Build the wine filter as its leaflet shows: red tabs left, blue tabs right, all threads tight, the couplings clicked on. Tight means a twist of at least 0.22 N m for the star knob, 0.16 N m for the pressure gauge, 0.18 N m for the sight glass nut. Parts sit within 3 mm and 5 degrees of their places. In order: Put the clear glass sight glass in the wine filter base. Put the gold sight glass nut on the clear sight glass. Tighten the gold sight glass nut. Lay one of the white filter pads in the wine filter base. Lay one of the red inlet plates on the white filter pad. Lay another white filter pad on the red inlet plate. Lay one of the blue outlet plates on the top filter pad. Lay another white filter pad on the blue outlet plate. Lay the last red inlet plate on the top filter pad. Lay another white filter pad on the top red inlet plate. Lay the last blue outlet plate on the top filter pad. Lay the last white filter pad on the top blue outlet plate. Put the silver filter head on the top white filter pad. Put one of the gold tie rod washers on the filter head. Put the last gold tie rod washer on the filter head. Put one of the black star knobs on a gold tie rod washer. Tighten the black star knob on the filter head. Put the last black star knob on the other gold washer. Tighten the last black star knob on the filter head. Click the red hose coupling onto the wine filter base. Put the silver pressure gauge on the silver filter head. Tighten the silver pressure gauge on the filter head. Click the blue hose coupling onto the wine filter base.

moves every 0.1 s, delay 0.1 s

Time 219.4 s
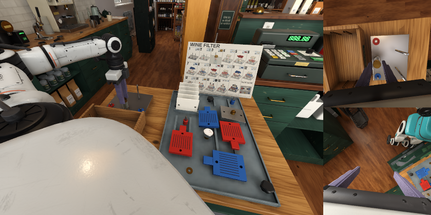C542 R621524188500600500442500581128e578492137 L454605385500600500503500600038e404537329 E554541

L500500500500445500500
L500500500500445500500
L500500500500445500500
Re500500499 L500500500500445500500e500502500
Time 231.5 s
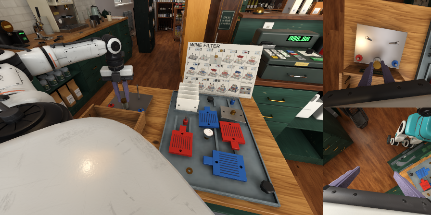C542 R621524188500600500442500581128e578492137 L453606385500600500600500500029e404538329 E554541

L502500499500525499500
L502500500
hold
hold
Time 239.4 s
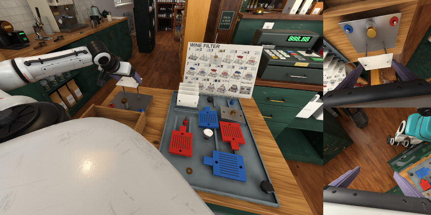C542 R621524188500600500442500581128e578492137 L459591408515575564403499524109e393541314 E554541

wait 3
L500504499499500500500
L500507499498500499500
L501507499
L501506499
L500506499
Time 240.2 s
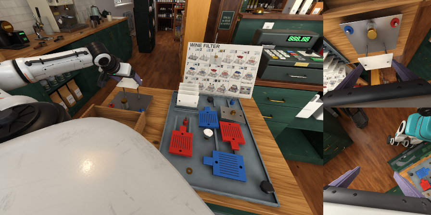C542 R621524188500600500442500581128e578492137 L459593408516576563403500524109e393540315 E554541

L500505500
hold
L500501500
hold
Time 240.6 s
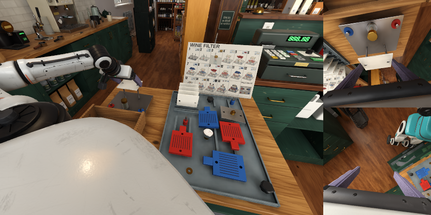C542 R621524188500600500442500581128e578492137 L459595408515576563403500524109e393540315 E554541

hold
L500514500
L500527500
Re501500500 L500532500e502504503
L500532500e503506504
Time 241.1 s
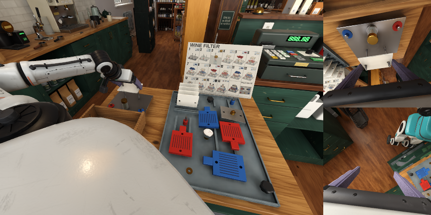C541 R621524188500600500442500581128e578492137 L459601408516576563403500524109e394540315 E554541

L500530500
L500527500
L500520500
L500513500500500500517
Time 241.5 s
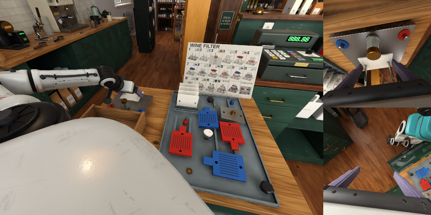C541 R621525188500600500442500581128e578492137 L459614408516576563403500524109e395542317 E554541

L500506499
hold
hold
hold
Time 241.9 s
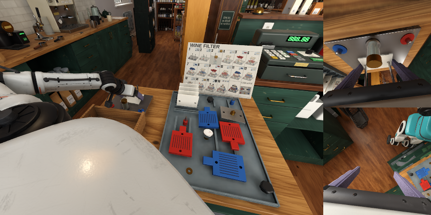C541 R621525188500600500442500581128e578492137 L459617408516576563403500524110e395542318 E554541

hold
hold
hold
L500482501
L500463501
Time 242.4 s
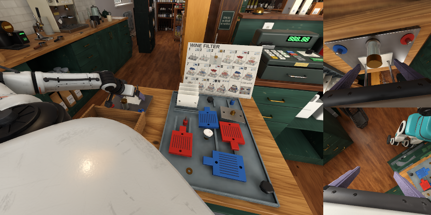C541 R621525188500600500442500581128e578492137 L459617407515576563403500524126e395542318 E554541

L500453499500501501500e495497492
L502453498499503503500e497499496
L512459492499511509500e502497504
L522469484498520517478e506495512
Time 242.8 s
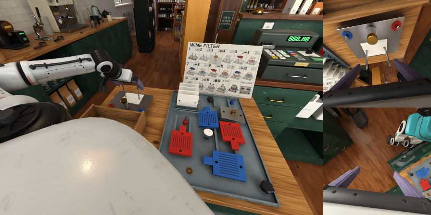C541 R621524188500600500442500581128e578492137 L460596407515577562404497528126e394540315 E554541

L528485478497528522500
L531500476497532524500
L532508475497534524500
L532510475496535523500
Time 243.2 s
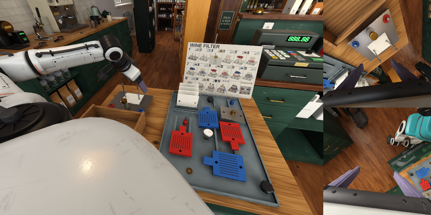C541 R621525188500600500442500581128e578492137 L472592397513584552430470565104e398538322 E554541

L532511474496535522500
L532511473496536521500
L531511471495537519500
L530511469494537518500
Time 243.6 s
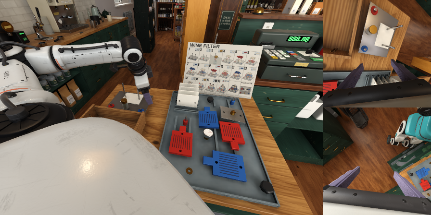C541 R621525188500600500442500581128e578492137 L486596385510591541486461591104e407536332 E554541

L529511467494538517500
L529510466494538515500
L528510465494539513500
L527510463493539512500
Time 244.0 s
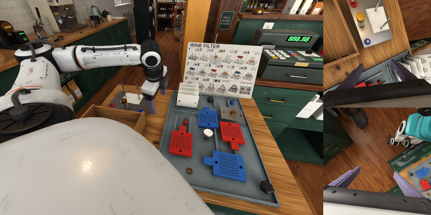C542 R621525188500600500442500581128e578492137 L499601371506596528547473584104e418538342 E554541

L526510461493539511500
L526510459493540510500e531502515
L525510457492540509500e532501514
L524509456492540507500
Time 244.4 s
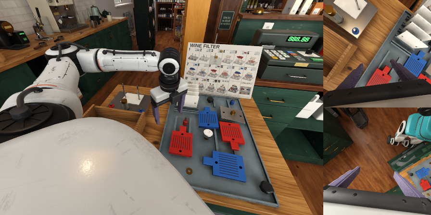C542 R621525188500600500442500581128e578493136 L510606353503599515590491543104e431541348 E554541

L522509459492537505500
L520508463492533504500
L516506471493526502500
L511504480495518501500
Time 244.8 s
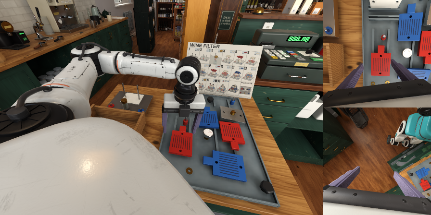C542 R621525188500600500442500581128e578492137 L519609336499600503600501492104e446542353 E554541

L506502490498509500500
L502501497499503500500
L500500500
hold
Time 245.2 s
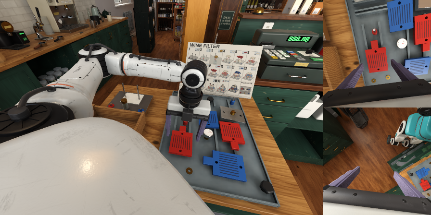C541 R621525188500600500442500581128e578492137 L521610332498600499598502479104e450543353 E554541

hold
L500511501500500499500
L499522502501500499500
L499525501
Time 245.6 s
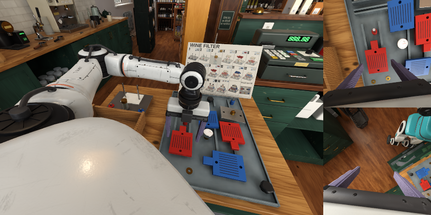C541 R621525188500600500442500581128e578492137 L521613333499600499598501479104e450543353 E554541

L500521500
L500515500
L500509500500500500460
L500504500500500500460
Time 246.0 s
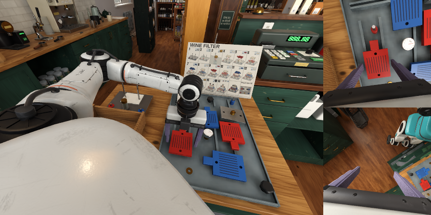C541 R621525188500600500442500581128e578492137 L521621333499600500598501479104e450546353 E554541

L500502500500500500460
hold
L500500500500500500460
L500500500500500500490
